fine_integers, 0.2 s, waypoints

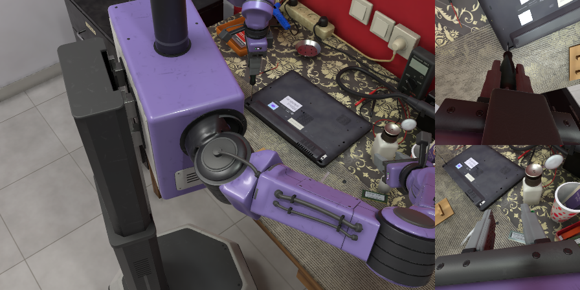R 512 -169 177, 20 79 -58, 97 -24 0, 42. L 343 265 161, 0 0 -100, -26 -97 0, 23. Base. Camera -107 -685 1096, 21 59 -78, 94 -34 -1
51154,-16857,17726,-18704,-14653,-9703,4163,34285,26481,16050,-31132,4055,48,2317,0,0,0

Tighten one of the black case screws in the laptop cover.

51154,-16852,17732,-18703,-14653,-9702,4163,34307,26485,16417,-31290,-2644,56,0,13,0,-2
